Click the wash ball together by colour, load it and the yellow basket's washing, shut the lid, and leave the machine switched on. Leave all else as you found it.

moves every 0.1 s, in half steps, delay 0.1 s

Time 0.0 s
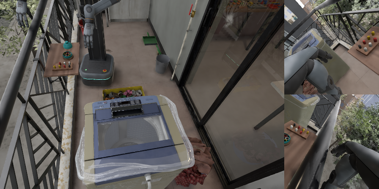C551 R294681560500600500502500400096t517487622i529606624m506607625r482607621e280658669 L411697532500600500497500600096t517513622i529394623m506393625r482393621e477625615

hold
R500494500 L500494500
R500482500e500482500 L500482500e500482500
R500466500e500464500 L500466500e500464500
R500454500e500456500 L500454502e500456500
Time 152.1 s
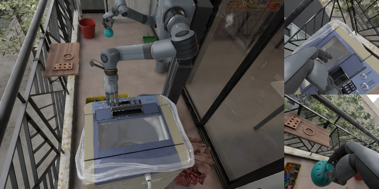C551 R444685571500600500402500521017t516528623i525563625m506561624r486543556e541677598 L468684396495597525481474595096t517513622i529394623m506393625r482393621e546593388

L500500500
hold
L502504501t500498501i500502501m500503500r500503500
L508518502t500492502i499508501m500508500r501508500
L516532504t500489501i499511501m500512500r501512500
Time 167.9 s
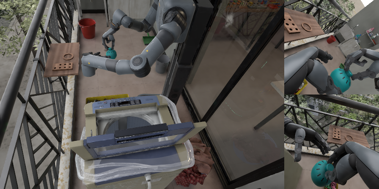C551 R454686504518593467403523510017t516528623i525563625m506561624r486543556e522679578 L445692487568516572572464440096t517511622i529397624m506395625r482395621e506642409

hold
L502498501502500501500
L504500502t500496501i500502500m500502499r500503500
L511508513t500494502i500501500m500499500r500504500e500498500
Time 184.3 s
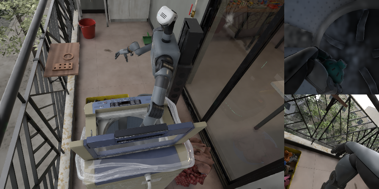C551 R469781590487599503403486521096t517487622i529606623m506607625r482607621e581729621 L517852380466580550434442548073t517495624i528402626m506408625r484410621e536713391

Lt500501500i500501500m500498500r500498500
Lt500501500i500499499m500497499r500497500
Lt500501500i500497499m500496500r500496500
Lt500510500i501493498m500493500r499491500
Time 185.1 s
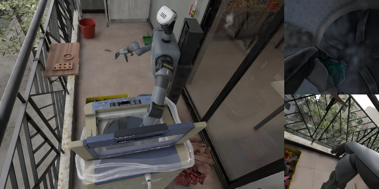C551 R469781590487599503403486521096t517487622i529606623m506607625r482607621e581729621 L517852380466580550434442548093t517508623i529397625m506399625r483400621e536713391

L501498498i500497499
L501496498i500498499
L504496497i500499500
L506484492i500502501
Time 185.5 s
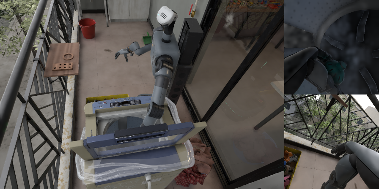C551 R469781590487599503403486521096t517487622i529606623m506607625r482607621e581729621 L517851379466580550434442548093t517508623i529397625m506399625r483399621e536713391

L510464485i500502500
L514450478
L517444477
L510438481501502498500
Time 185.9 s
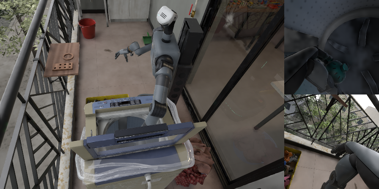C551 R469781590487599503403486521096t517487622i529606623m506607625r482607621e581729621 L520843376466580550434442548091t517508623i528402626m506399625r483399621e538706389

L503434486504506497500
L493422492505510496500
L485408499507514495500
L480398503508518493500
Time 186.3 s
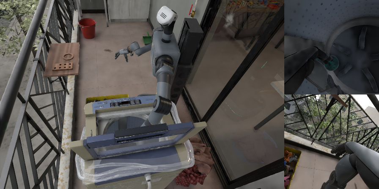C551 R469781590487599503403486521096t517487622i529606623m506607625r482607621e581729621 L519824373472579554436443551090t517508623i528403626m506399625r483399621e543688386

L480394503509518491500
L478398502511518492500
L478398502511518492500
L478398502509520491500
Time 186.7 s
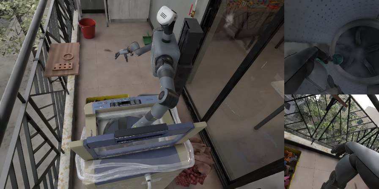C551 R469781590487599503403486521096t517487622i529606623m506607625r482607621e581729621 L515804374483577561439443555090t517508623i528403626m506399625r483399621e547676386

L478396504508520493500
L478396504510518494500
L478398502511518492500
L478398502511518492500
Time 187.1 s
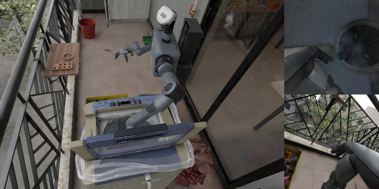C551 R469781590487599503403486521096t517487622i529606623m506607625r482607621e581729621 L511781375496574567444443560090t517508623i528403626m506399625r483399621e553665389

L478396504511518492500
L477396506508520493500
L476398510507520495500
L475398516505520498500e524486510
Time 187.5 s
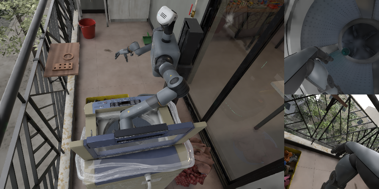C551 R469781590487599503403486521096t517487622i529606623m506607625r482607621e581729621 L507755377511570571451442565090t517508623i528403626m506399625r483399621e558657393

L473398522502522501500
L471402530500524504500
L470404536498524508500
L469406542494524511500
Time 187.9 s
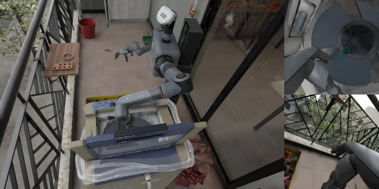C551 R469781590487599503403486521096t517487622i529606623m506607625r482607621e581729621 L502736382520570568462441572090t517508623i528403626m506399625r483399621e563655395

L468408547492526514500
L469410549492526516500
L470412552492528516500
L473424547492524514500
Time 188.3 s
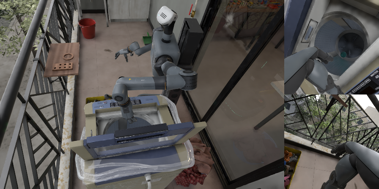C551 R469781590487599503403486521096t517487622i529606623m506607625r482607621e581729621 L495716392525577558484444581090t517508623i528403626m506399625r483399621e568651398

L479440536493518512500
L486462522496510507500
L494486508501504503500
hold
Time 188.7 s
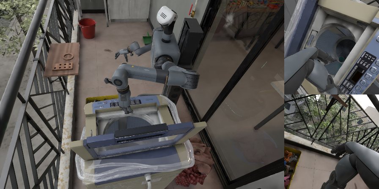C551 R469781590487599503403486521096t517487622i529606623m506607625r482607621e581729621 L491705398525582551498447585090t517508623i528403626m506399625r483399621e570651399

hold
hold
hold
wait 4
B495500506
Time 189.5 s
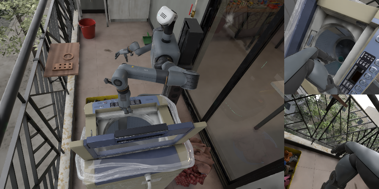C551 R469781590487599503403486521096t517487622i529606623m506607625r482607621e581729621 L491705398525581552498446584090t517508623i528403626m506399625r483399621e570651399

B484500520
L507498499 B469499538
R504494497 B457498554
L513496498 B450497562
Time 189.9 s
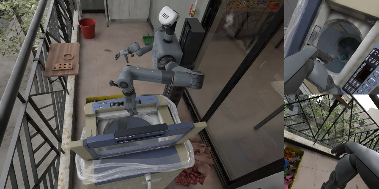C551 R472781583487599502402487514096t517487622i529606623m506607625r482607621e582729623 L509706393522581554491447584090t517508623i528403626m506399625r483399621e594651401

B449497561
B455498553
B467499538
R496504502 B482499521
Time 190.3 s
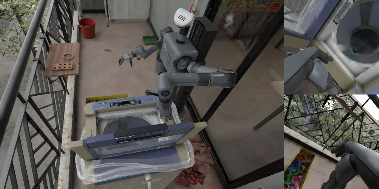C551 R482780569486599500401486498096t517487622i529606623m506607625r482607621e583729625 L549705388512581557478446582090t517508623i528403626m506399625r483399621e625651408

L490502499 B496500509
R496504502 B505500511
B510500526
R500500497 B513500543
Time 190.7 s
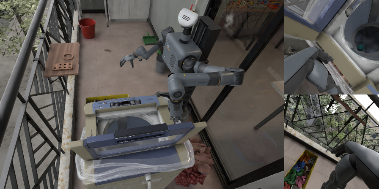C551 R483781565486599499401486493096t517487622i529606623m506607625r482607621e582729626 L558705387510581557474446580090t517508623i528403626m506399625r483399621e634651410

L504500499 B516500556
B518501565
R499500498 L500500500 B521501571
B522501575
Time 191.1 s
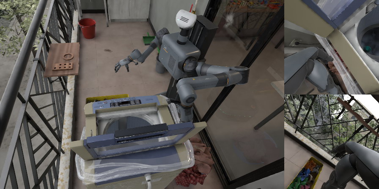C551 R469781540487599497404486476096t517487622i529606623m506607625r482607621e552730616 L576705379499581558460447575090t517508623i528403626m506399625r483399621e648651416

B522501574
B521501573
B520501567
B518501560
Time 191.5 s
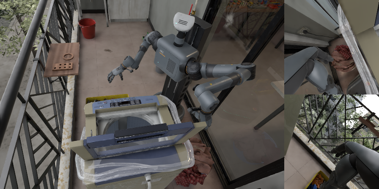C551 R459781507488599494411486456096t517487622i529606623m506607625r482607621e524730600 L598705373487581557445446564090t517508623i528403626m506399625r483399621e660651425

L500500500 B514501549
B510501535
L501500502 B506500519
R499500504
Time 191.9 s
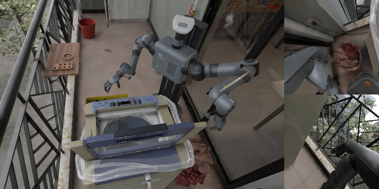C551 R457781486489599492418486444096t517487622i529606623m506607625r482607621e510730589 L613705372479581554437446556090t517508623i528403626m506399625r483399621e666651431

L496498501
hold
hold
hold
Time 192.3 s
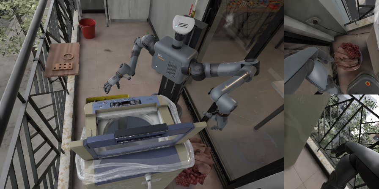C551 R457781486489599492418486444096t517487622i529606623m506607625r482607621e511729589 L613705372479581554437446556090t517508623i528403626m506399625r483399621e666651431

hold
L500500500
hold
hold
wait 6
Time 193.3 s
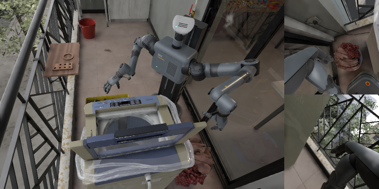C551 R457781486489599492418486444096t517487622i529606623m506607625r482607621e511729589 L613705372479581554437446556090t517508623i528403626m506399625r483399621e666651431

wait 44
R500502500 L500502500
R500508500e500508500 L500508500e500508500
R500516500e500516500 L500516500e500516500
R500522500e500522500 L500522500e500524500
R500526500e500528500 L500526500e500530500
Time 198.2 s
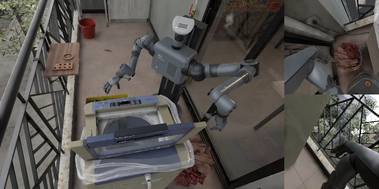C551 R457783486489599492418486444096t517487622i529606623m506607625r482607621e511732589 L613708372479581554437446556090t517508623i528403626m506399625r483399621e666654431

R500534500e500536500 L500534500e500536500
R500540500e500540500 L500540500e500540500
R500546500e500542500 L500546500e500540500
R500550500e504544499 L500550500e500540500
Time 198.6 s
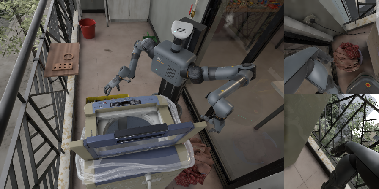C551 R457792486489599492418486444096t517487622i529606623m506607625r482607621e511741589 L613716372479581554437446556090t517508623i528403626m506399625r483399621e666662431

R500548500e504544499 L500548500e500540500
R500540500e500542500 L500540500e500540500
R500540500e498540501 L500540500e500540500
R500540500e500540500 L500540500e500540500
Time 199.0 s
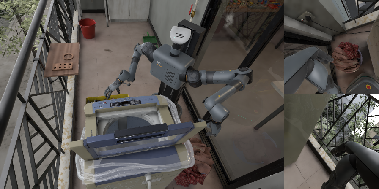C551 R457801486489599492418486444096t517487622i529606623m506607625r482607621e511748589 L613725372479581554437446556090t517508623i528403626m506399625r483399621e666669431

R500542500e500540500 L500540500e500540500
R500538500e500540500 L500538500e500540500
R500538500e500540500 L500540500e500540500
R500538500e500540500 L500538500e500540500
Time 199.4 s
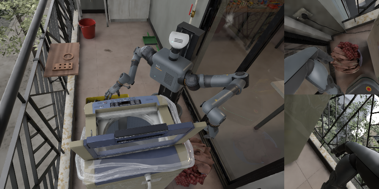C551 R457811486489599492418486444096t517487622i529606623m506607625r482607621e511759589 L613735372479581554437446556090t517508623i528403626m506399625r483399621e666680431

R500538500e498540501 L500538500e500540500
R500540500e500540500 L500540500e500540500
R500542500e500540500 L500542500e500540500
R500540500e500540500 L500538500e500540500
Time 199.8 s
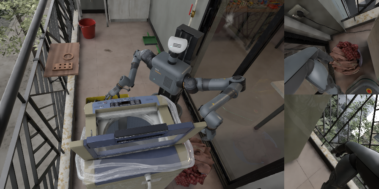C551 R457820486489599492418486444096t517487622i529606623m506607625r482607621e511768589 L613744372479581554437446556090t517508623i528403626m506399625r483399621e666689431

R500538500e500540500 L500538500e500540500
R500538500e500540500 L500538500e500540500
R500542500e500540500 L500542500e500540500
R500542500e500540500 L500542500e500540500
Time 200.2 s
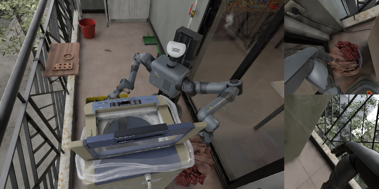C551 R457828486489599492418486444096t517487622i529606623m506607625r482607621e511777589 L613753372479581554437446556090t517508623i528403626m506399625r483399621e666698431

R500540500e500540500 L501540502e500540500
R500538500e500538500 L500538500e500540500
R500538500e500540500 L500538500e500540500
R500538500e500540500 L500538500e500540500
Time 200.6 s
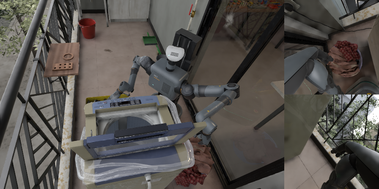C551 R457837486489599492418486444096t517487622i529606623m506607625r482607621e511786589 L613762372479581554437446556090t517508623i528403626m506399625r483399621e666707431

R500540500e500540500 L500540500e500540500
R500540500e500540500 L500540500e500540500
R500538500e498538501 L500538500e500540500
R500538500e500538500 L500538500e500540500
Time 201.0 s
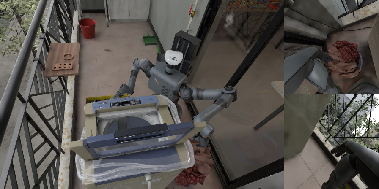C551 R457846486489599492418486444096t517487622i529606623m506607625r482607621e511794589 L613770372479581554437446556090t517508623i528403626m506399625r483399621e666715431

R500538500e500538500 L500536500e500538500
R500540500e500538500 L500538500e500538500
R500540500e500540500 L500540500e500538500
R500538500e500540500 L500540500e500540500
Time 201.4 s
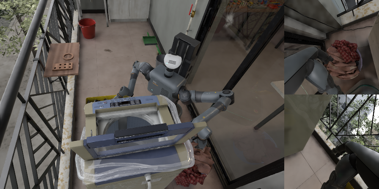C551 R457855486489599492418486444096t517487622i529606623m506607625r482607621e511803589 L613779372479581554437446556090t517508623i528403626m506399625r483399621e666724431

R500538500e500540500 L500540500e500540500
R500540500e500540500 L500540500e500540500
R500540500e500540500 L500538500e500538500
R500540500e500540500 L500538500e500540500
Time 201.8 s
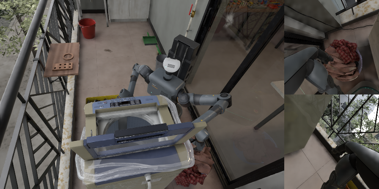C551 R457862486489599492418486444096t517487622i529606623m506607625r482607621e511809589 L613787372479581554437446556090t517508623i528403626m506399625r483399621e666731431

R500538500e500540500 L500538500e500540500
R500538500e500538500 L500540500e500540500
R500536500e500538500 L500538500e500538500
R500532500e499536502 L500532500e500540500
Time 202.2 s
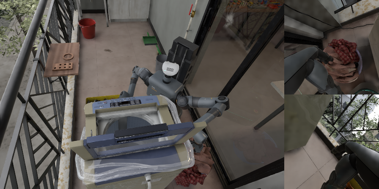C551 R457872486489599492418486444096t517487622i529606623m506607625r482607621e511820589 L613796372479581554437446556090t517508623i528403626m506399625r483399621e666741431

R500526500e497532503 L500524500e500538500
R500518500e497524503 L500518500e500528500
R500512500e500514500 L501512502e500514500
Re500504500 L501506502
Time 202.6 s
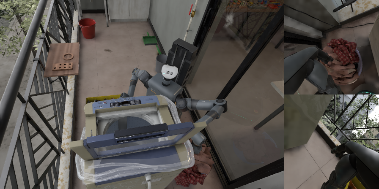C551 R457877486489599492419486444096t517487622i529606623m506607625r482607621e511826589 L613801372479581554437446556090t517508623i528403626m506399625r483399621e666748431

hold
hold
hold
hold
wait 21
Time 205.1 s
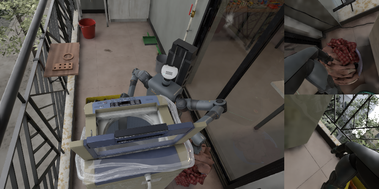C551 R457877486489599492418486444096t517487622i529606623m506607625r482607621e511826589 L613802372479581554437446556090t517508623i528403626m506399625r483399621e666748431

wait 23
R479512516502504499500
R457524534503508497500
R438534548503512497500
R428540555506516498500
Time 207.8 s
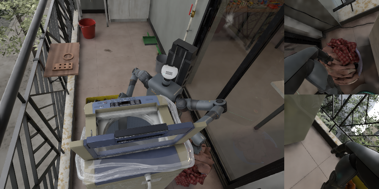C551 R449882493490599495415489448096t517487622i529606623m506607625r482607621e510825590 L613802372479581554437446556090t517508623i528403626m506399625r483399621e666748431

R424544557508516498500e485498498
R424542557505516497500e481496497
R425540559503518497500e482500494
R424540564503518497500
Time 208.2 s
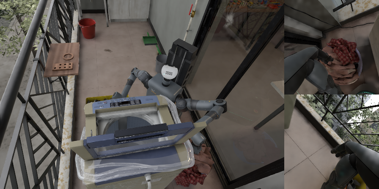C551 R434890504492600499410493457096t517487622i529606623m506607625r482607621e508824589 L613802372479581554437446556090t517508623i528403626m506399625r483399621e666748431

R427540567503518497500
R427536567501520498500
R429534569499520498500
R432534570498520499500
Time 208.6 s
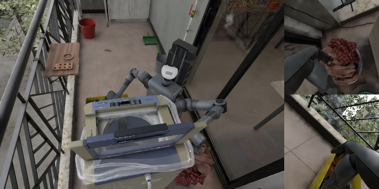C551 R416900521495600501404496473096t517487622i529606623m506607625r482607621e503826587 L613802372479581554437446556090t517508623i528403626m506399625r483399621e666748431

R445528558498518499500e485502490
R459518542499514498500
R477508523
hold
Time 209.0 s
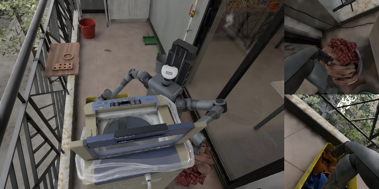C551 R407904530497600501402497482096t517487622i529606623m506607625r482607621e501826585 L613802372479581554437446556090t517508623i528403626m506399625r483399621e666747431

L500500500
hold
hold
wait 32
R488526507499502498500
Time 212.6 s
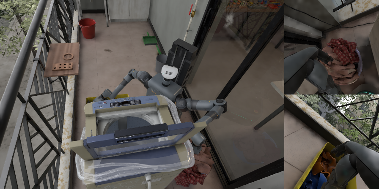C551 R407904531497600501402497482096t517487622i529606623m506607625r482607621e500826585 L613802372479581554437446556090t517508623i528403626m506399625r483399621e666748431

R476552517
R471576522499502496500
R471588522499502496500
R481588513499502498500
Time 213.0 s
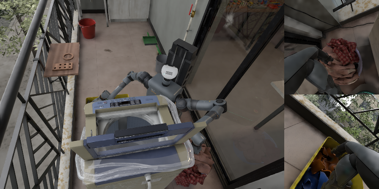C551 R402917534499600500401499484096t517487622i529606623m506607625r482607621e498830580 L613802372479581554437446556090t517508623i528403626m506399625r483399621e666748431

R493580504
R500564500500500500500
R500548500
R500538500
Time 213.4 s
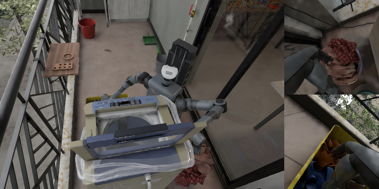C551 R400933535500600500401500484096t517487622i529606623m506607625r482607621e495838570 L613802372479581554437446556090t517508623i528403626m506399625r483399621e666748431

R499534498
R500520500
hold
Rt500502501
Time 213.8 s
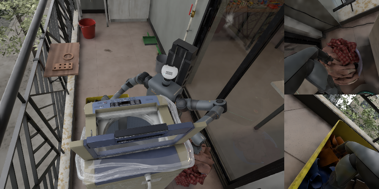C551 R400938535500600500401500484096t517485621i529606623m506607625r482607621e494841564 L613802372479581554437446556090t517508623i528403626m506399625r483399621e666748431

R501504502
Rr500499501
Rt501503501
hold
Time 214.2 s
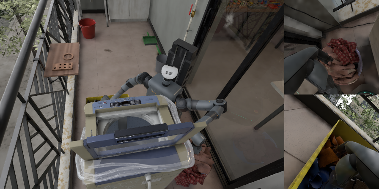C551 R400938535500600500401500484096t517487622i529606623m506607624r482607621e494841564 L613802372479581554437446556090t517508623i528403626m506399625r483399621e666748431

hold
hold
Rt501505501i500497501m500496500r500499500
Rt501511502i500499500m500491501r501492502
Rt503521504i499491503m500491501r501491502
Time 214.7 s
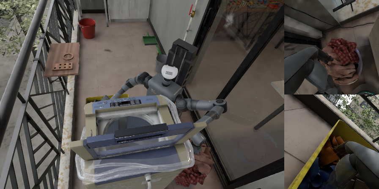C551 R400938535500600500401500484095t518492623i529604624m506604625r482606622e495842564 L613802372479581554437446556090t517508623i528403626m506399625r483399621e666748431

Rt502518503i499491502m500493501r501491502
Rt503519502i499491502m500491500r501491501
Rt503519500i499491502m500491500r501491501
Rt503519499i499491501m500491500r501491501
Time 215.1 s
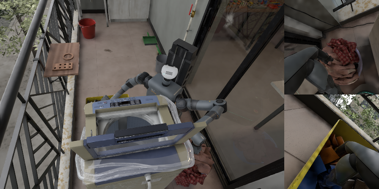C551 R400938535500600500401500484061t521514626i528591627m506593625r483595624e494841564 L613802372479581554437446556090t517508623i528403626m506399625r483399621e666748431

Rt502518498i499491501m500491499r501491501
Rt502517498i499491501m500491499r501491500
Rt502516497i499491500m500491499r501491500
Rt502516496i499491500m500492498r501491500
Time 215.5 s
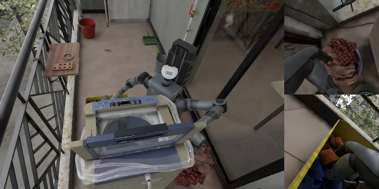C551 R400938535500600500401500484030t523534624i526580629m506583624r484585624e495841564 L613802372479581554437446556090t517508623i528403626m506399625r483399621e666748431

Rt502514496i499491500m500492498r501491500
Rt502511496i499491499m500492498r501491499
Rt501508498i499491500m500493499r501491499
Ri499491499m500493499r501491499
